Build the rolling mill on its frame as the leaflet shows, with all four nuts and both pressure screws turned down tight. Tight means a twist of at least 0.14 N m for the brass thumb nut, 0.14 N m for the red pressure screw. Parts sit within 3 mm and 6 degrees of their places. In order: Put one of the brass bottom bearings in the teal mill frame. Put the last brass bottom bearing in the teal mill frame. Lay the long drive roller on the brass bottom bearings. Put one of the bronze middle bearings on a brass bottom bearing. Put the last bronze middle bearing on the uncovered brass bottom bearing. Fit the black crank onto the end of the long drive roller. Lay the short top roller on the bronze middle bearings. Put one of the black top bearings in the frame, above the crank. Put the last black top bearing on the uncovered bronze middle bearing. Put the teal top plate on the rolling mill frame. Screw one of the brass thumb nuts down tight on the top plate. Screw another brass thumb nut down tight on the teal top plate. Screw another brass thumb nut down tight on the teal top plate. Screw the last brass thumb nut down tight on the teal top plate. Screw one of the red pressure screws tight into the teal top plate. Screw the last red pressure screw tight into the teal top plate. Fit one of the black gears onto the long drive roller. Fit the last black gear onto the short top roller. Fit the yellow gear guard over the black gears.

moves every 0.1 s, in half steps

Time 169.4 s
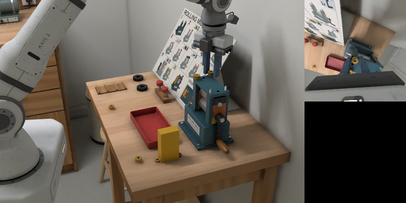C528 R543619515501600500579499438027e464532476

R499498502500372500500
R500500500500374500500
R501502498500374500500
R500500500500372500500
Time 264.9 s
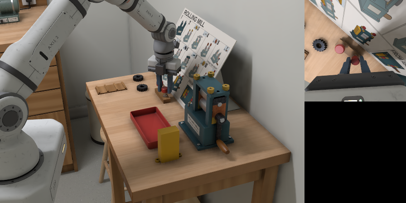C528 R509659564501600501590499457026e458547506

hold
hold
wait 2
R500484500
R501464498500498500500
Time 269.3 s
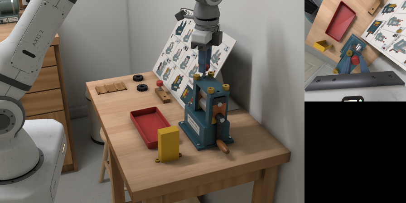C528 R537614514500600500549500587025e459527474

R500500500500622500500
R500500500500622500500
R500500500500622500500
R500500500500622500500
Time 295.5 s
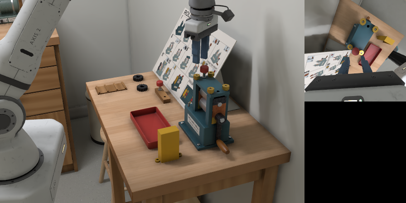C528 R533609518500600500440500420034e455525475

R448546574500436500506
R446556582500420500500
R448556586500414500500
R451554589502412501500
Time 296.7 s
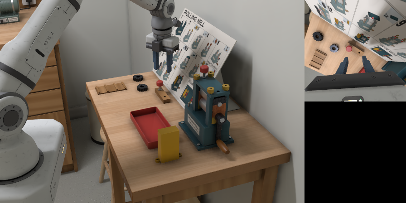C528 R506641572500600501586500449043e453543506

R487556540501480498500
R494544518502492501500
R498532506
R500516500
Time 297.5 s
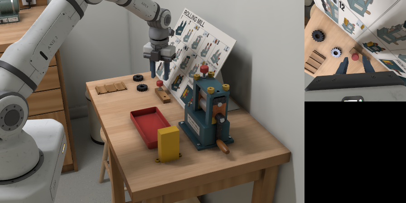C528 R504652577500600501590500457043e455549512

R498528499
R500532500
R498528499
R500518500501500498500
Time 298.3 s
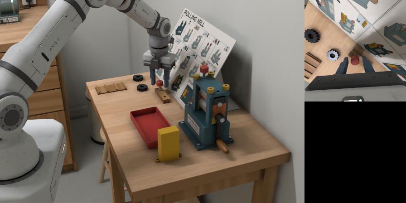C528 R504659577501600502590500457043e456552513

R500500500500500500460
R500500500500500500460
hold
hold
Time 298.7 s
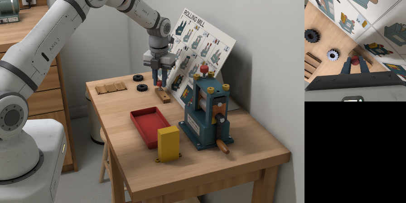C528 R504659577501600502590500457025e456552513

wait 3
R500484500
R501464498
R502438491500498500500
R508420481500494500500
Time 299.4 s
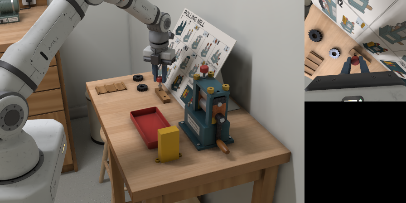C528 R505653576501600502591500458025e455549511

R515410461500482500500
R523406444500470500500
R526406431497456500500
R529408426497446500500
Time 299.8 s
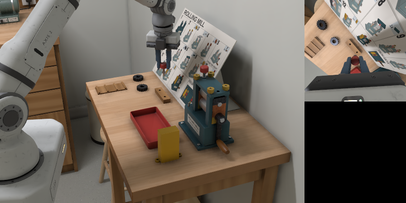C528 R509634566501600502597500476025e452538501

R530414425497440500500
R533418422500438500500
R535422416500436500500
R536426411498436499500
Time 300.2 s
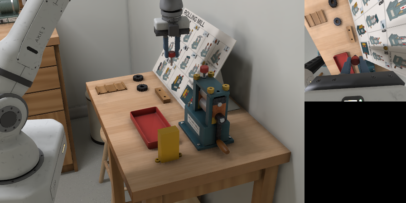C528 R514619552501600502599499513025e451529489

R539432411497436500500
R540436409497438500500
R542442406500438500500
R546448402500436500500
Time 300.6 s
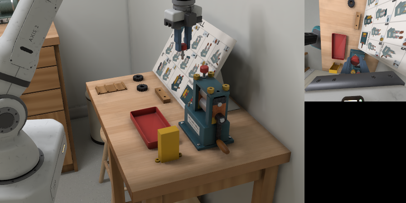C528 R523604531500600501581499559025e450524479

R547458400500436500500
R551468398498436499500
R552482396498438499500
R552494396498442499500
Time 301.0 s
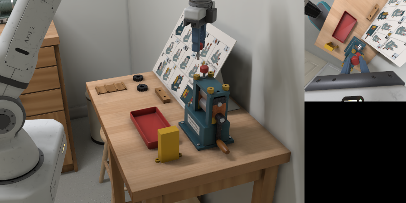C528 R533597511500600501547499588025e452522470

R553514402500452500500
R550532412500464500500
R536548437500478500500
R522554462498488499500
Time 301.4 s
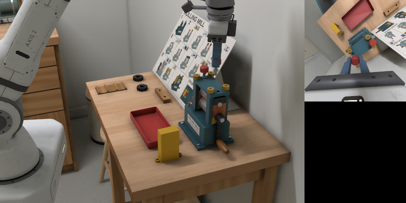C528 R543603493500600501522499598025e458524464

R509548485
R502534494
R500516500
hold
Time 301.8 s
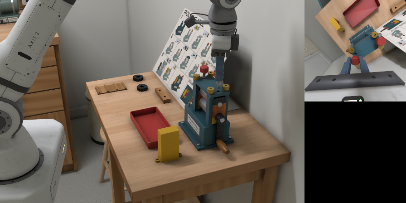C528 R545610491500600500520500598025e460525464

R499500502
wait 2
R500500500
R502506501502500501500
R502510501
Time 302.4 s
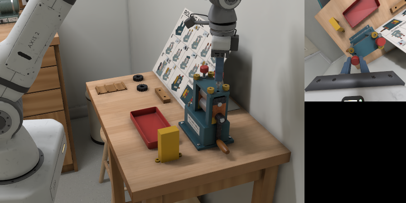C528 R545611491500600500520500598025e460526464

R500512500
R500510500
R498508499
R500510500
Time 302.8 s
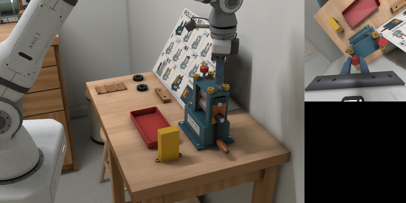C528 R545613491500600501520499598025e461526464

R500510500
R500508500
hold
R500500500
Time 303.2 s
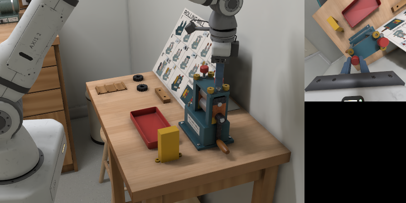C528 R545615491500600501520499598025e462526464

hold
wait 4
R500500500500546500500
R500500500500594500500
R500498500498620499500
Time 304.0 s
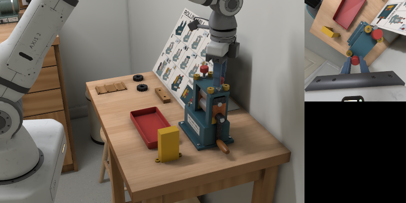C528 R545615491500600501558499582025e462526464

R500498500498620499500
R500498500498620499500
R500498500498622499500
R500498500498622499500
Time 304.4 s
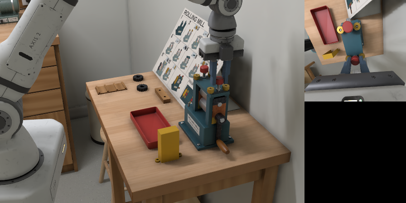C528 R545615491501600501599499511025e461526464

R500498500500622500500
R500498500500622500500
R500498500500622500500
R500498500500622500500
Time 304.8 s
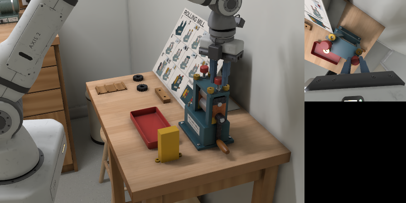C528 R545615491501600500574499432025e461526465

R500498500500622500500
R500498500500622500500
R500498500500622500500
R498498499500622500500
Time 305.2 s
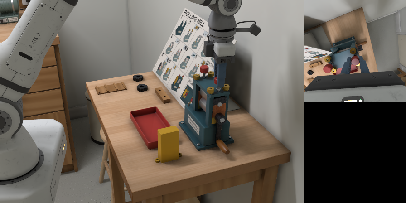C528 R545615491501600500497500400025e461526465

R498498499500622500500
R498498499500622500500
R498498499500622500500
R498498499500620500500
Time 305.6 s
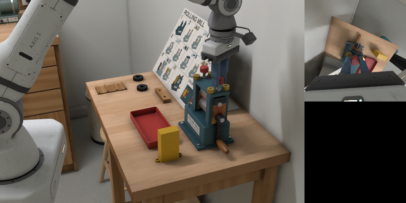C528 R545615491501600500423501436025e461526465

R500498500500620500500
R500498500500622500500
R500498500500622500500
R500498500500622500500
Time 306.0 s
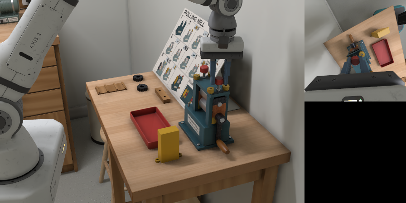C528 R545615491500600500401500515025e461526465

R500498500501622498500
R500498500501622498500
R500498500500606500510
R500498500500526500508
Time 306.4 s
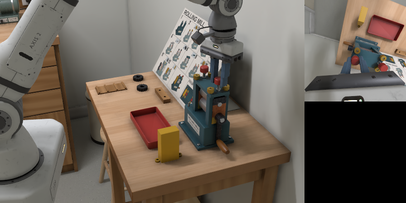C528 R545615491500600500439500579027e461526465

R500498500500436500500
R497500500500384500500
R497500500500372500500
R500500500500372500500
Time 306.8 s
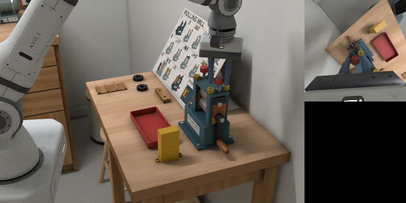C528 R545615491501600500401501514033e461526465

R501500498500372500500
R500500500500372500500
R500500500500372500500
R500498500500372500500
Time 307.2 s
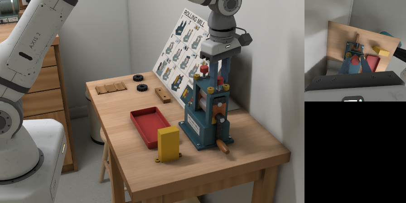C528 R545615491501600500427501432033e461526465

R500500500500372500500
R500500500500372500500
R498500499500372500500
R500498500500372500500
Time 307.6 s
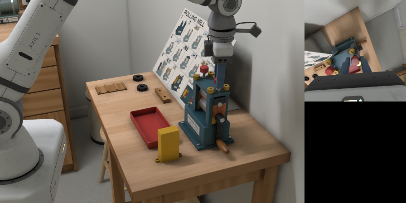C528 R545615491501600500508500400033e461526464

R500500500500374500500
R500500500500374500500
R500500500498372499500
R500498500498372499500
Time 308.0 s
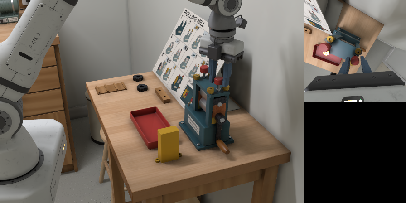C528 R545615491501600500583499444033e461526464

R499498502500372500500
R500500500499372502500
R500500500500372500500
R500500500500372500500
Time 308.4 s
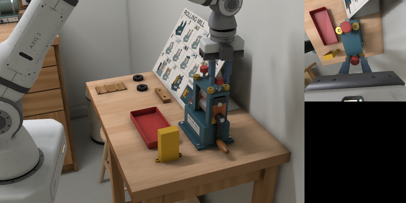C528 R545615492501600501596499529033e461526465

R498498499500372500500
R498500499498372499500
R499500502500372500468
R499500502500372500500
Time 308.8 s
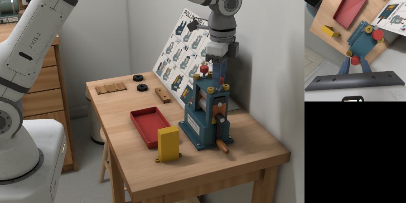C528 R545615491501600500547500588033e461526465

R500500500500390500500
R500500500501472498500
R500500500500562500500
R502500501500616500500
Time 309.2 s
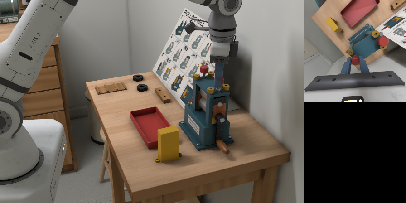C528 R545615491500600500534500594024e461526465

R500500500500628500500
R500500500500628500500
R501500498500628500500
R501500498500628500500
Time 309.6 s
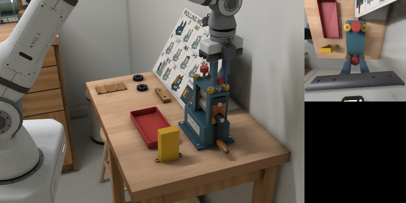C528 R545615492500600500595499532024e461526465

R501500498500628500500
R501500498500628500500
R500500497500628500500
R500500497498628499500
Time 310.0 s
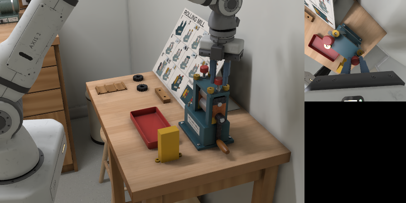C528 R545615492501600500584500446024e461526465

R498500499500628500500
R498500499500628500500
R498500499500628500500
R498500499500628500500
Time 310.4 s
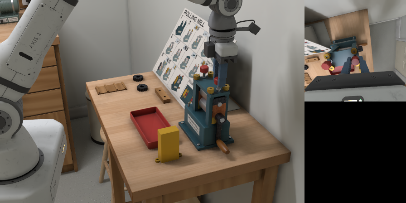C528 R545615491501600500510500401024e461526465

R498500499500628500500
R498500499500628500500
R497500500500628500500
R497500500500628500500
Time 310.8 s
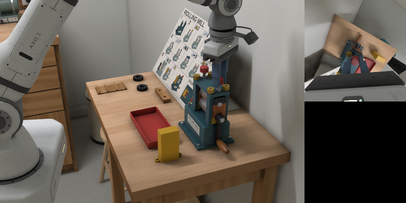C528 R545615491501600500437501422024e461526465

R497500500500626500500
R499500502500626500500
R499500502500628500500
R499500502500628500500
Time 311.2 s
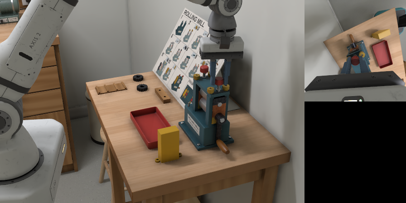C528 R545615491501600500401501511024e461526465

R499500502500628500500
R499500502500628500500
R499500502500620500500
R499500502500578500500
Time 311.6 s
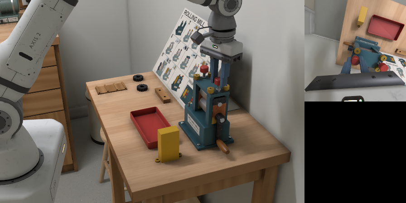C528 R545615491501600500443500582024e461526465

R500500500500532500500
hold
hold
R500500500500450500510
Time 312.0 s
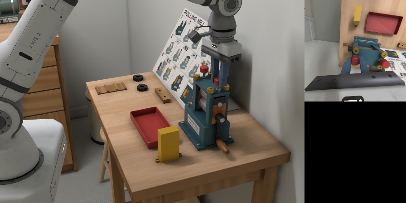C528 R545615491501600500448500585024e461526465

R500500500500402500508
R500500500500374500500
R500500500500372500500
R500500500500372500500
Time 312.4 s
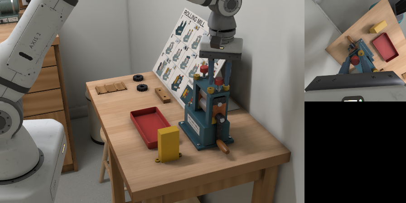C528 R545615491501600500401501514032e461526465

R500500500500372500500
R500500500500372500500
R500498500500372500500
R500498500500374500500
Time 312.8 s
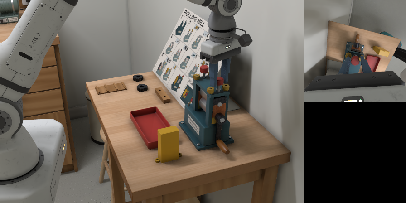C528 R545615491501600500427501431032e461526465

R500498500500374500500
R500500500500372500500
R500500500500372500500
R500500500500372500500
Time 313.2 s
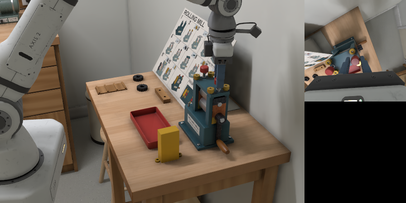C528 R545615491501600500507500400032e461526464

R500500500500372500500
R500500500498372499500
R500500500498372499500
R499498502500372500500
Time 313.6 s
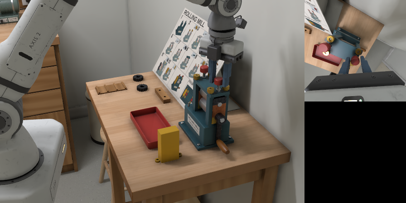C528 R545615491501600500583499444032e461526465

R500498500500372500500
R500500500500372500500
R500500500498372499500
R500500500498372499500
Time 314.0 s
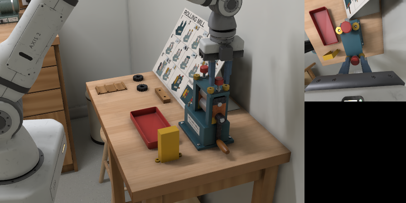C528 R545615492501600501598499518032e461526465

R500500500500372500500
R498500499500374500500
R500500500500374500468
R497498500500372500500
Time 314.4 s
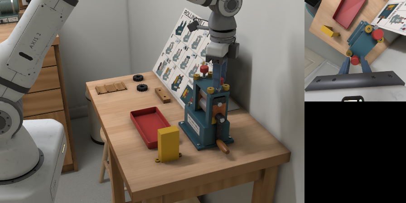C528 R545615491501600500538499593032e461526465

R499498502500388500500
R500500500500472500500
R502500501500564500500
R502500501500616500500
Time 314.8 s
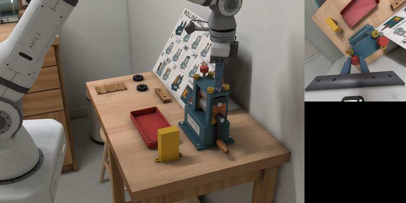C528 R545615491500600500534500594025e461526465

R502500501500628500500
R502500501500630500500
R500500500500628500500
R501500498500628500500
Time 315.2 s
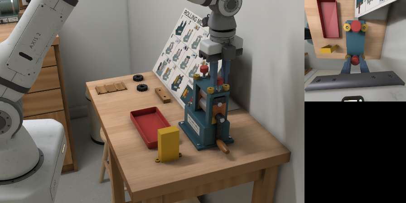C528 R545615492501600500595499532025e461526465

R501500498500628500500
R501500498500628500500
R500500500500628500500
R500500500500628500500
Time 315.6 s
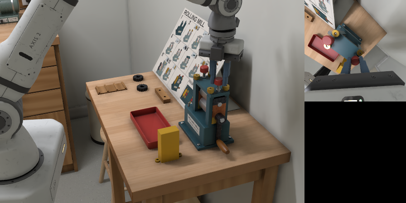C528 R545615492501600500590499455025e461526465

R500500500500628500500
R498500499500628500500
R498500499500628500500
R498500499500628500500
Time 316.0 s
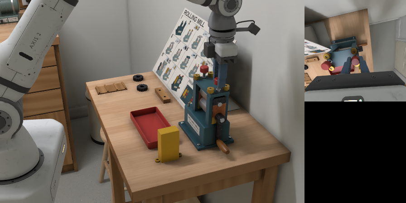C528 R545615491501600500510500401025e461526465

R498500499500628500500
R498500499500628500500
R497500500500628500500
R499500502500628500500
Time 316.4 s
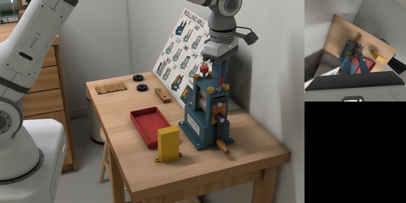C528 R545615491501600500437500422025e461526465

R499500502500626500500
R499500502500626500500
R499500502500628500500
R499500502500628500500
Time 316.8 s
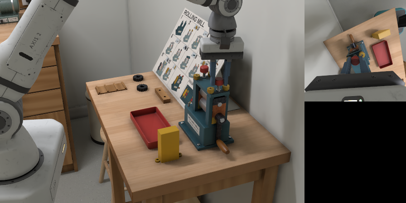C528 R545615491500600500401501511025e461526465

R499500502500628500500
R499500502500628500500
R500500503500612500510
R500500503500530500508
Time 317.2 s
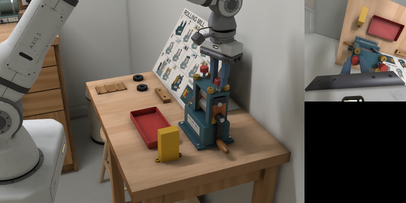C528 R545615491500600500439500579027e462526465

R502500501500438500500
R500500500500384500500
R500500497500372500500
R498500499500372500500
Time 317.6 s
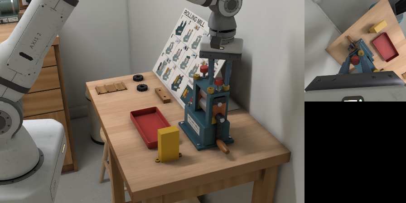C528 R545615491501600500401501514033e462526465

R500500500500372500500
R500498500500372500500
R500498500500372500500
R500498500500372500500
